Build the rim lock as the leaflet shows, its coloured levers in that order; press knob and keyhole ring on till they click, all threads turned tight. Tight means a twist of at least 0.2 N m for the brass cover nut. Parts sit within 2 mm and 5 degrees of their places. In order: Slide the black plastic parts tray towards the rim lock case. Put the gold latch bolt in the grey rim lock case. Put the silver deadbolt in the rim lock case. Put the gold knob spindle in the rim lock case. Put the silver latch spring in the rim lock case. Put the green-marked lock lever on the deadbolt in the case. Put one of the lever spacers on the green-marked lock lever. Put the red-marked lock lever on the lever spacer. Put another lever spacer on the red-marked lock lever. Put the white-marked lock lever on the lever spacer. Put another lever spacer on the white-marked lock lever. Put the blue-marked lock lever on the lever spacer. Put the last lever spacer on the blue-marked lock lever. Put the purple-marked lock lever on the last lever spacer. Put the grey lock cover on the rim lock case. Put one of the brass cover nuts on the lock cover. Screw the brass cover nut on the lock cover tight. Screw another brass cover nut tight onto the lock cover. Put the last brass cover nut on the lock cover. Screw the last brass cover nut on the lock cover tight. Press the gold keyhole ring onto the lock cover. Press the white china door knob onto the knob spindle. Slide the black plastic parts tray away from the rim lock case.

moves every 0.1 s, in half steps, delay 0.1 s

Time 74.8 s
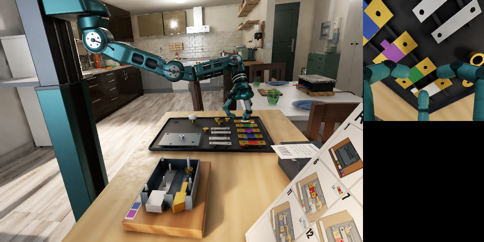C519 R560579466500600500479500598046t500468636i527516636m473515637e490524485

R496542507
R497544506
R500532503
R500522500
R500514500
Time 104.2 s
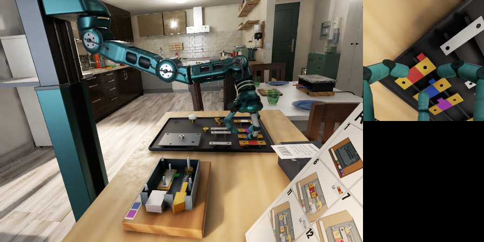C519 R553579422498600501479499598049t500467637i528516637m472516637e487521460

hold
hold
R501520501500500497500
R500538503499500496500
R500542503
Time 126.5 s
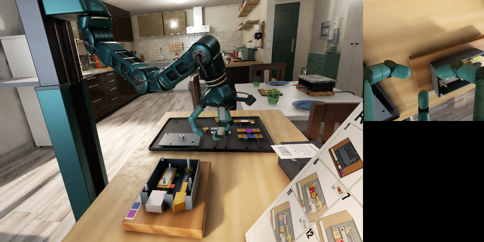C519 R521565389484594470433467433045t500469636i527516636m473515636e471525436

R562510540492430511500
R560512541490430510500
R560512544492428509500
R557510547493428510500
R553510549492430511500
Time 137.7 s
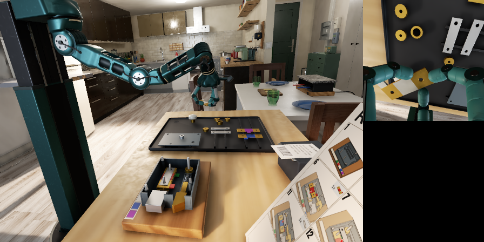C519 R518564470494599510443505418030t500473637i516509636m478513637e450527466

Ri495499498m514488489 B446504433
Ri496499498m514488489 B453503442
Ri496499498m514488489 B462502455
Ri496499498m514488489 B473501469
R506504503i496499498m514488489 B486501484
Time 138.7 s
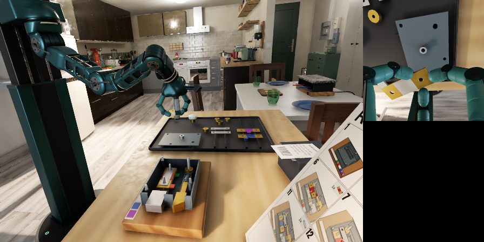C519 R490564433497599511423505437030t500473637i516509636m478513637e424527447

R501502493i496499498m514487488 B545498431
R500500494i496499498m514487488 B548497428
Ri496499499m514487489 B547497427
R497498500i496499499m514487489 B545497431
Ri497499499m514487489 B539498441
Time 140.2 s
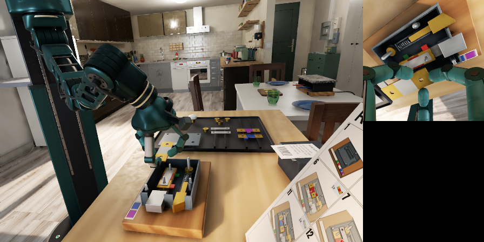C519 R483564361501599511405505468030t500473637i516509637m478513637e426527398

Ri497500499m513487489
Ri497500499m513487489
Ri497500499m513487489
R500502500i497500499m513487489
R500514500i497500499m513487489e500514500
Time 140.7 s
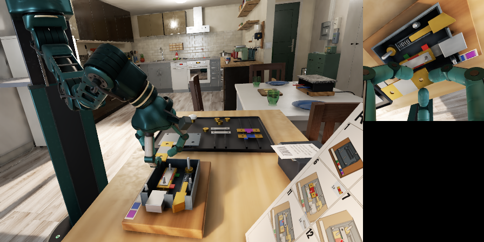C519 R483564361501599511405505468030t500473637i516509637m478513637e426527398

R500530500i497500499m513487489e500532500
R500542500i497500499m513486489e500544500
R500542500i497500499m513486489e500544500
R500534500i497500499m513486489e500536500
R500518500i497500499m513486489e500520500
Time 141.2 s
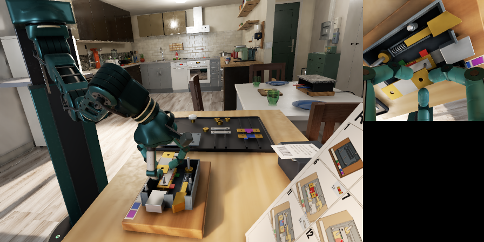C519 R483574361501599511405505468030t500473637i516509637m478513637e426537398

Ri497500499m513486489
Ri497500499m513486489
Ri497500499m513486489
Ri497500499m513486489
Ri497500499m513486489
R500502497497500509500i497500499m513486489
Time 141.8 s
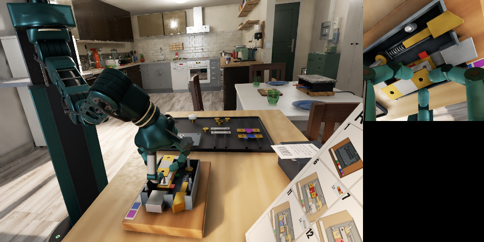C519 R483575361501599511405505468030t500473637i516509637m478513637e426538398

R504502493495498520500i497500499m513486489
R507500490493498524500i497500499m513486488
R506500491493498521500i497501499m513486488
R501502496496500513500i497501499m513486489
R500502500i497501499m513486489
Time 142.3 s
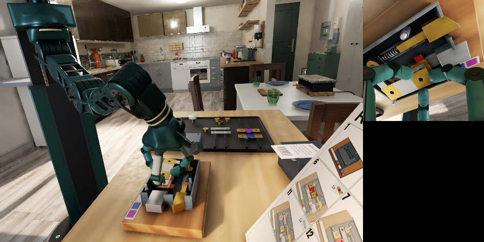C519 R483575359484599507406487467030t500473637i516509637m478513637e432528398

R500504500i497501499m513486488
R500506500i497501499m513486488
R500508500i497501499m513486488
R500508500i497501499m513486488
R500508500i497501499m513486488
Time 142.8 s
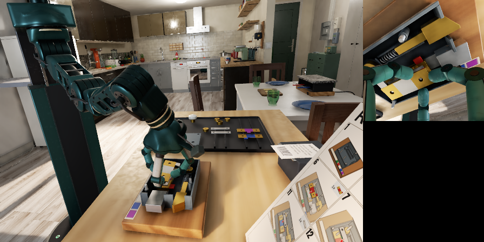C519 R483577359484599506406487467030t500473637i516509637m478513636e432529398

R499512501t500512492i498501499m513489490
R499510501t500505497i499500500m506494496
Rt500499500i501500500m500500501
Rm499501500
R500500500t500498500i502501500m498501500
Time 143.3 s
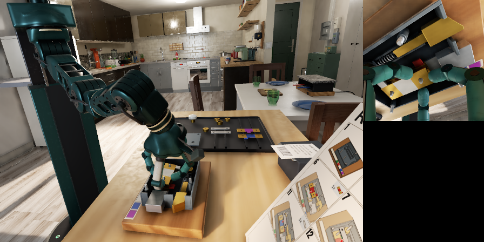C519 R483579359484599507406487467031t500473637i516509637m478513637e432529398

Rt500497500i503502500m497502500
Rt500495500i504502500m496503500
Ri510506500m493504502
Rt500499500m493504502
Rm493504502
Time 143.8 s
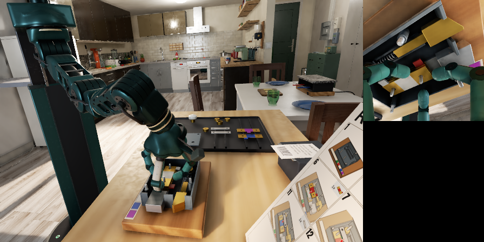C519 R483579359484599507406487467044t500468637i525514637m473515637e432529398

hold
R497492500m495503502
R497480500
R499458499
R500438500m502499499
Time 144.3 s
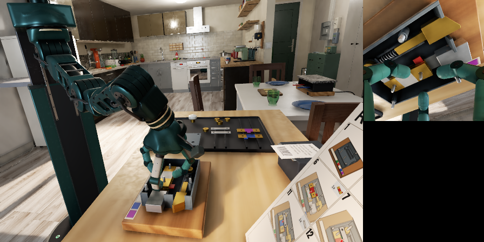C519 R483574359484599507406487467050t500468637i527516637m468519639e432528398

R500448500m505497498
hold
hold
R500500500
hold
R501498501t500498501i502501501m498501501
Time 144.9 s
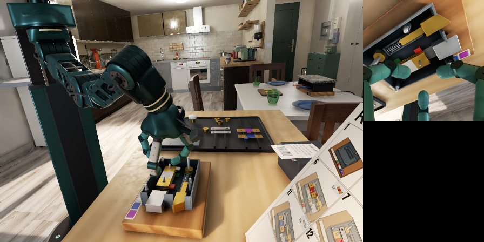C519 R483568359484599507406487467046t500469637i527516637m473516637e433525397

R512488514500496500500t500495506i507504509m494504509
R526470533500492500500t500488515i508504514m492505514
R541458559500486500500t500485513i513508513m486508513
R552458578500482500500t500483507i515508507m485509507
R560468594500480500500t500484502i515509503m485509503
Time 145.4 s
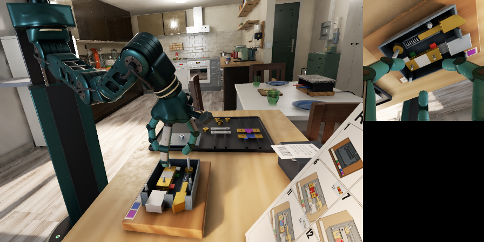C519 R491560370484599505410488459081t500452652i542524652m457525652e439524402

R561480601499480501500
R561492606497480503500t500494500m495503500
R560502608497480503500
R558510609497480503500t500499500
R557516611496480501500
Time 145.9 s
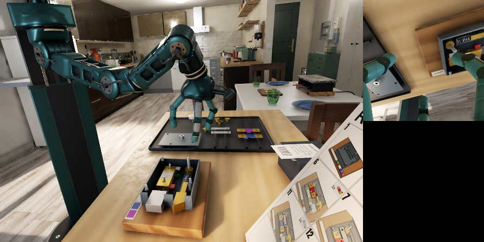C519 R507559398481598499420484443103t500440652i552530653m448530653e450524418

R556520609494480500500
R553524609494480500500
R549528608492482500500
R546530608492482500500
R540530600493484499500
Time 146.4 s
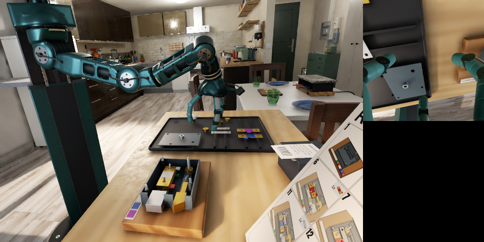C519 R521566427481598489431479431104t500440652i552530653m448530653e458523437

R533528587493486496500
R524528570493488496500
R518526556493490499500
R512516534496494499500
R504506513
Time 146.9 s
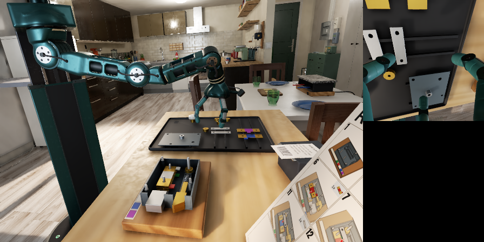C519 R527572444484597481438475426104t500440652i552530653m448530653e460521449

R501502501
hold
hold
R497524500
R496546501
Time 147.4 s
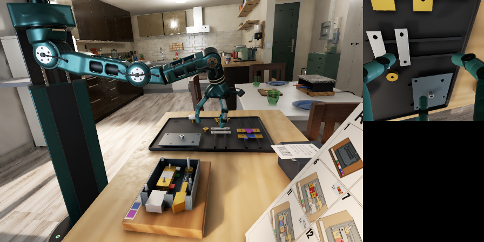C519 R527574445485597482438476425104t500440652i552530653m448530653e460522449

R496544501
R500528500
R500518500
R499512499
R498504493
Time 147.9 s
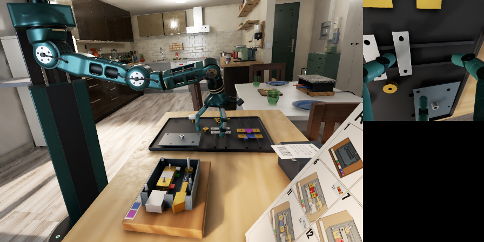C519 R527582445484597482438476425104t500440652i552530653m448530653e459525449

R498500487
R498498484
R497500483
R497500483
R497500486
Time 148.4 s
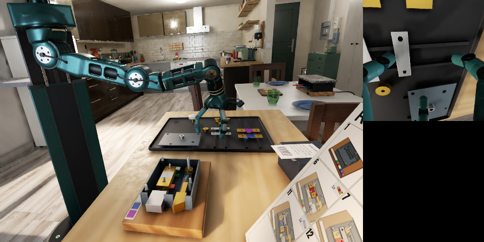C519 R526582441484597482438476425104t500440652i552530653m448530653e459526447

R498500490
R499498496
R500490503
R500480506
R501466504
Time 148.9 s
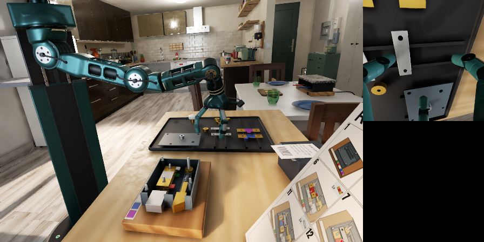C519 R526579440484597482438476425104t500440652i552530653m448530653e459526447

R501460501
R500472500
hold
hold
hold
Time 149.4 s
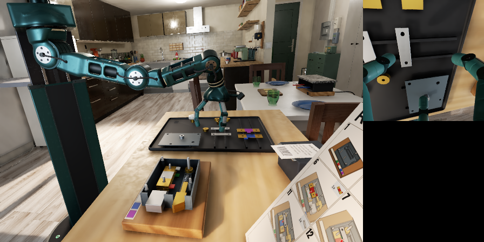C519 R526574440485597482438476425104t500440652i552530653m448530653e459524447

hold
R503494500496484499500t500503500i498499500m502499500
R508490500490464496500t500509500i494496500m507496500
R514488500486446495500t500512500i490494500m510494500
R516486498483438495500i490494500m510494500
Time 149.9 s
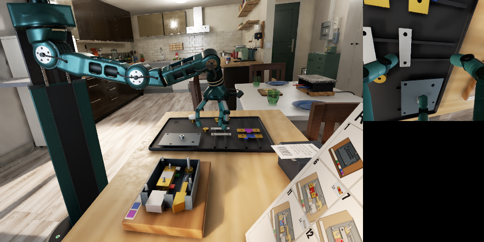C519 R528573440492596473456472415090t500448653i547527653m453527653e460523448

R518484498483432495500t500506500i490494497m510494496
R520484497483430495500t500508494i490494491m510494491
R521486495483430497500t500511490i490494488m510494488
R523486497482430499500t500511487i489494487m511494488
R523486497482428499500t500512490i497499496m503498496
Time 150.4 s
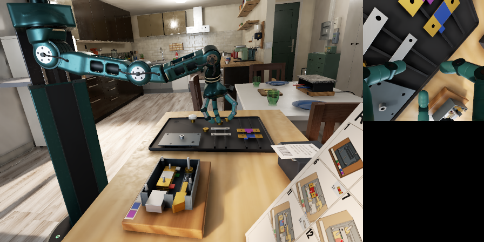C519 R534569439518590461513458410053t500463643i530517641m471517640e461519451

R521488498484428499500t500505499i498499501m502499501
R520490497483430500500t500496504i500500498m500500498
R521492495484430502500t500497499i497498496m502499496
R520494497483430503500t500501495
R517494497483430503500t500505495i498499499m502499499
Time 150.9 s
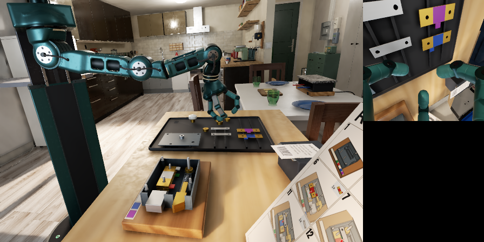C519 R541566438542585468563447444046t500467638i526515637m473515636e462515451

R511498500483430506500t500501500i498499499m502499499
R510498498485430507500t500504499i492496496m508496496
R506502500486430509500t500502499i499500500m501500500
R500504500485430510500t500502498i497498499m503498499
R496504504485430510500t500501500i503502502m497502502
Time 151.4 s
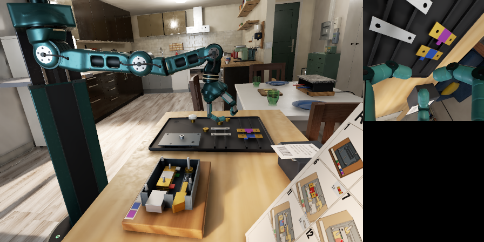C519 R543566438551585489586449508037t500471636i522513635m478513635e463512451

R493506507485432513500
R489508509485432513500
R486508509483430514500
R483510509483430514500t500499500
R483508509483430517500
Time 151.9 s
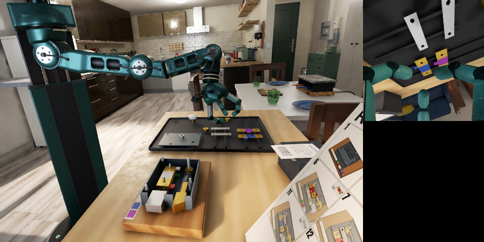C519 R540568441543590505570463560040t500472636i524514636m475514636e462516452

R480514512483432517500
R482514513483432517500
R480518514482432519500
R480518512482432519500
R480522512482432519500
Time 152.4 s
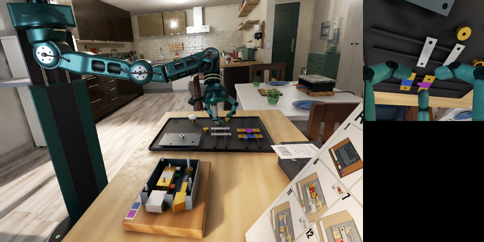C519 R534573444521597511524484596041t500471636i525514636m475514636e461522456

R482524513482434519500
R485522513482440516500
R486520512483446514500
R490518510487456513500
R492514506490468510500
